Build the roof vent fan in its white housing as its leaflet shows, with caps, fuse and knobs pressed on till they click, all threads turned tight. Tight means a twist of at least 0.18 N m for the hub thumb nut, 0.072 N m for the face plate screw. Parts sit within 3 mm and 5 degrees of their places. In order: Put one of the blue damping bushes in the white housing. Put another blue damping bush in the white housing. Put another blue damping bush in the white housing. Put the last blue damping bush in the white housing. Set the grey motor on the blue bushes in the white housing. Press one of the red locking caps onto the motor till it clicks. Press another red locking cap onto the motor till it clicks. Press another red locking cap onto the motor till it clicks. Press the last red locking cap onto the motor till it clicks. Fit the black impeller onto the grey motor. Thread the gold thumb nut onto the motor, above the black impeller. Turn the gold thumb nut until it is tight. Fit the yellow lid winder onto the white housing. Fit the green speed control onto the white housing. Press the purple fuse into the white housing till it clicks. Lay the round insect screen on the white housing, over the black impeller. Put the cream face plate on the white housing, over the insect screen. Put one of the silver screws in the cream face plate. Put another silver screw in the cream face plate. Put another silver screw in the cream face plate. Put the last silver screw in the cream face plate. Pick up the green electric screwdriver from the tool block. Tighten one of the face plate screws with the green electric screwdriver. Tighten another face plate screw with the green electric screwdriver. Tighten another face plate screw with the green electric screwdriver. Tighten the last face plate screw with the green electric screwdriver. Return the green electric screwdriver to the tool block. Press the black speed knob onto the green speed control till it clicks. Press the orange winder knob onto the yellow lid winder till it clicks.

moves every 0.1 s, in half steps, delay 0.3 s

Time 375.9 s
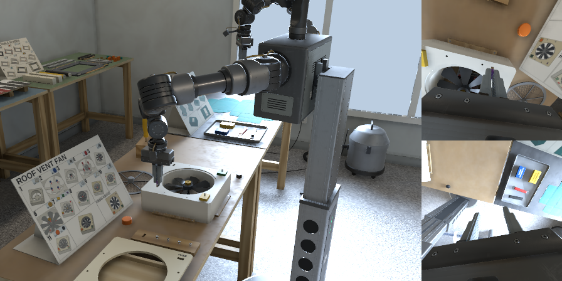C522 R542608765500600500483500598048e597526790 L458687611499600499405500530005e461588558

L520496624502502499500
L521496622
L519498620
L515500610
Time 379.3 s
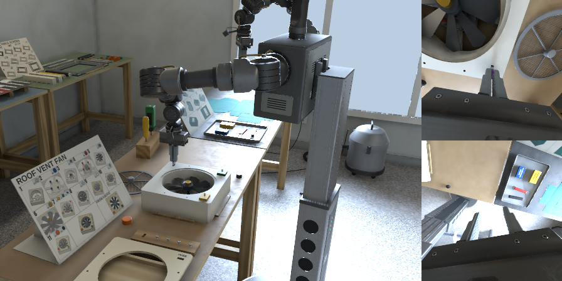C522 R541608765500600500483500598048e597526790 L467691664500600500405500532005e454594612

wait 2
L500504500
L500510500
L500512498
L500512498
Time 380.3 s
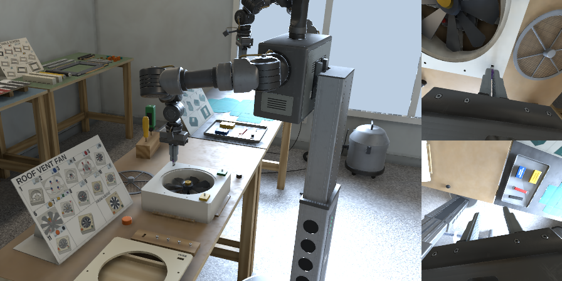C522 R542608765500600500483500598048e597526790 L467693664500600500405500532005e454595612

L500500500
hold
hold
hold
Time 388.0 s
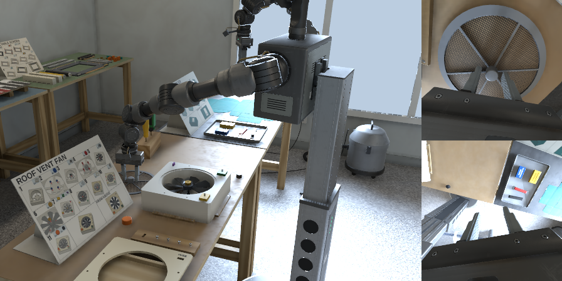C522 R542608766500600500483500598048e597527790 L421717664500600499401500515044e468617637

L500500500500500500460
L500498500500500500467
hold
hold
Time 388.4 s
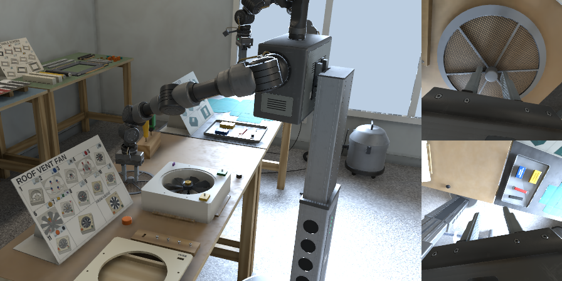C522 R541608765500600500483500598048e597527790 L421717664500600499401500515026e468617637

hold
hold
L500480498
L502456499
L508422502
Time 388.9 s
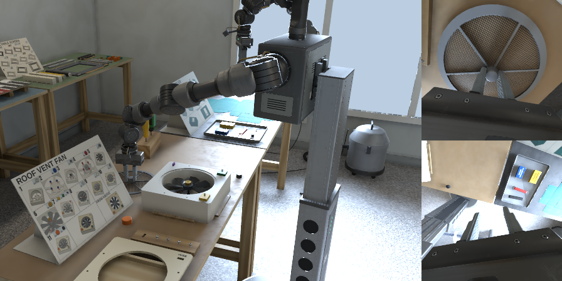C522 R541608765500600500483500598048e597527790 L421717664500600499401500515024e468617637

L519398505e450412433
L539388509e458410433
L562398515e473426440
L589420517500498498500e478450452
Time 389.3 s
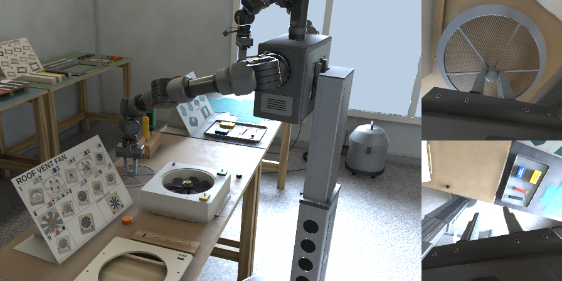C522 R541608765500600500483500598048e597527790 L422703664499600500401499515024e459604625

L609444515
L621470508
L627484501e496486489
L631496494e499488498
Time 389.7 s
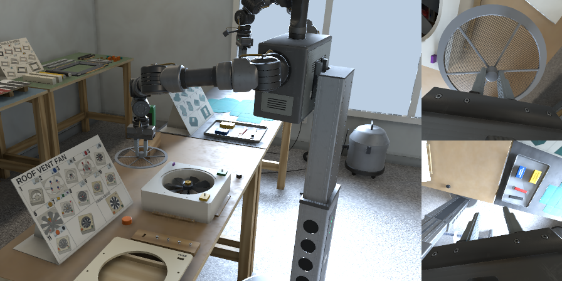C522 R542608765500600500483500598048e597527790 L439686667499600500401499514024e454592614

L629502491e501496506
L627508493e504498526
L616508494498498500500e506498536
L591506499e507502539
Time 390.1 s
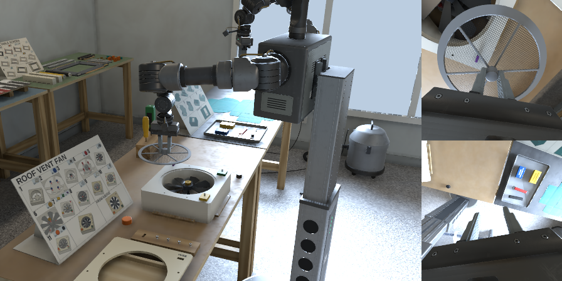C522 R541608765500600500483500598048e597526790 L464684667499600500401499514024e454590613

L564504501
L533502501500500498500
hold
hold
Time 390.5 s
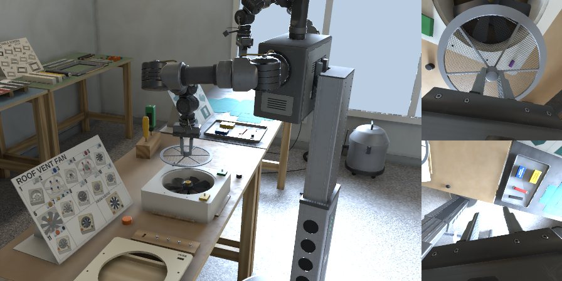C522 R542608766500600500483500598048e597526790 L483685667499600500401499513024e455591620

hold
hold
B500500504
B500500517
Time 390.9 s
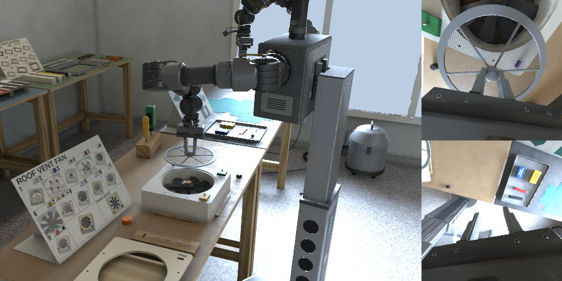C522 R541608765500600500483500598048e597526790 L484685666500600500401500513024e455591620

B500500534
R495498495 L497500495 B500500550
R494498492 B500500560
L497500493 B501500565
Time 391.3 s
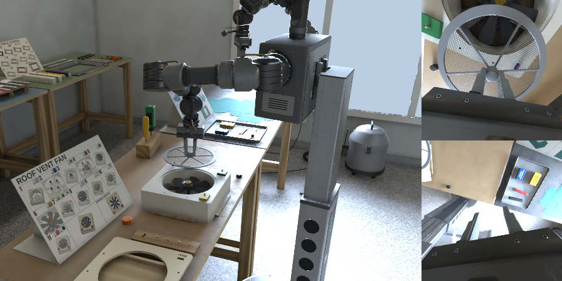C522 R536608763500600500478500598048e590526790 L484685662499600500400499508024e457591613

L501500496 B501500563
B500500556
B500500545
L503498503 B500500528
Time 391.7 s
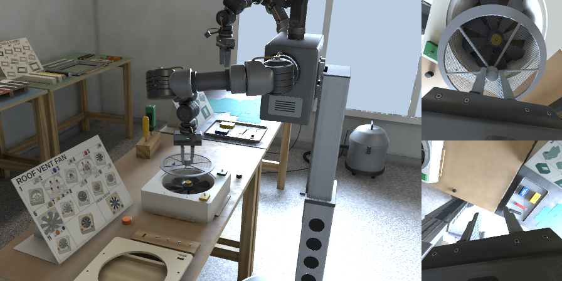C522 R514608750500600500460500592048e563526787 L483686640500600500401500489024e465591588

hold
R503500505 L501500504
hold
hold
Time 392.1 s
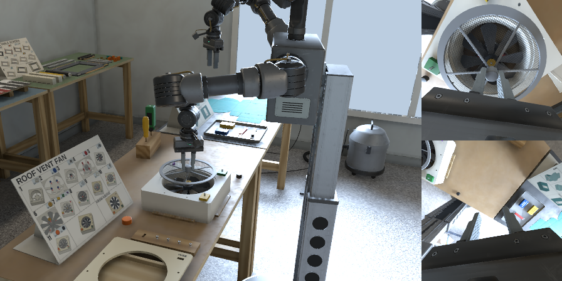C522 R505608742500600500452500588048e550526784 L484685630500600500402500480024e472591576

hold
L499500498
hold
hold
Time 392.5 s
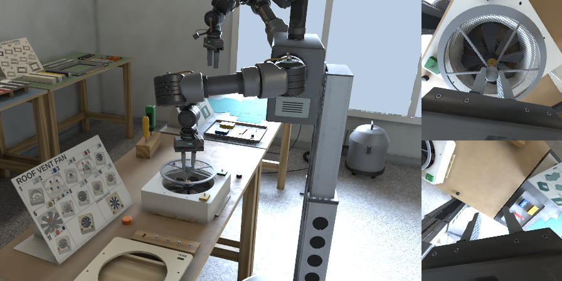C522 R506608743500600500452500588048e551526784 L484685631500600500402500480024e471591577

hold
hold
L500496498
L501496496e498482501
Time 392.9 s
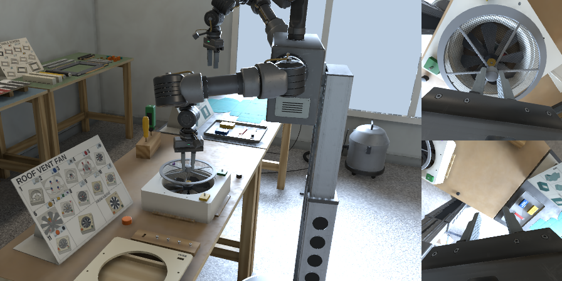C522 R506608743500600500452500588048e551526784 L484686631500600500402500480024e471591577

L501508496e498482510
L502520499e500500510
L502516500e501510504
Le500504500
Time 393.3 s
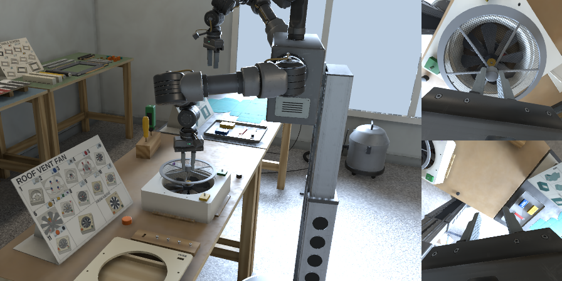C522 R506608743500600500452500588048e551526784 L484686630499600500402499480024e471589578

L498500500
hold
hold
L500514500
